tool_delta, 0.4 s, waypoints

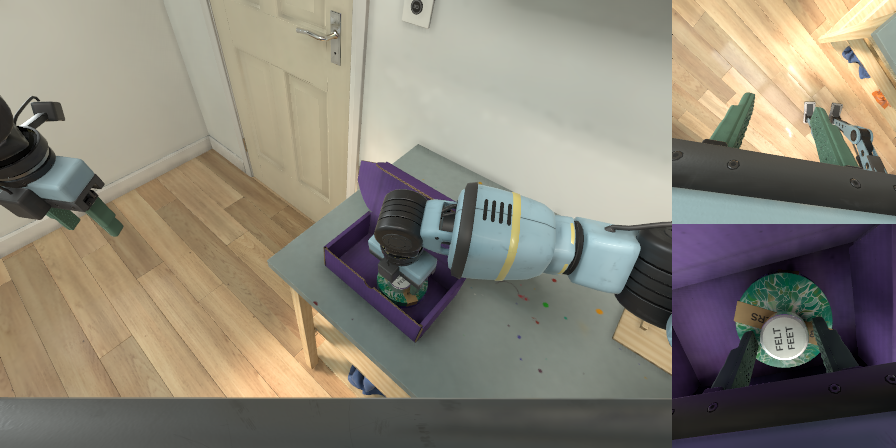R 129 567 340, 15 98 14, 71 -1 -71, 58. L -357 369 312, 0 99 13, 99 2 -16, 60. Base. Head 0 50. Camera 615, 0 76 64, 100 0 0

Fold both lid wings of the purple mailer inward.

R510526396505501483492 B500500500
